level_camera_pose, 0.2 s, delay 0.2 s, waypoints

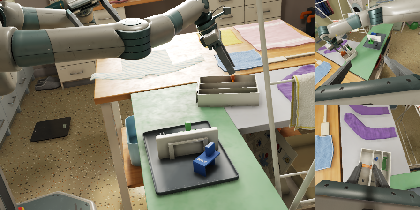R 213 526 1183, 43 90 -6, -15 0 -99, 42. L -227 337 1214, 56 62 -55, -75 10 -66, 128. Camera 627, -6 48 87, 99 11 0
R553632546543590494485500401042 L443584553556562445425510434128

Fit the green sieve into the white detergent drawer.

R541627526543590493485500401042
